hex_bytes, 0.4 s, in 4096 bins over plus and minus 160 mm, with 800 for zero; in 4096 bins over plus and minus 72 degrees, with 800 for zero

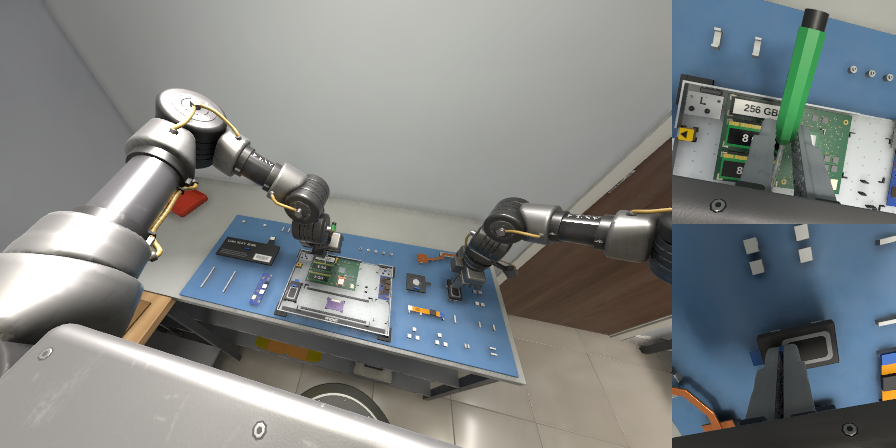R 374 642 331, 0 100 0, -22 0 -97, 3. L -25 577 416, 15 92 36, 96 -6 -26, 15. Base. Head 14 48. Camera 695, 0 74 67, 100 0 0

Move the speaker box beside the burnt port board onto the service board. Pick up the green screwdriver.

7F87FD8887FC8017FFD7372C8BF7846A29869E6FFF800800800800800
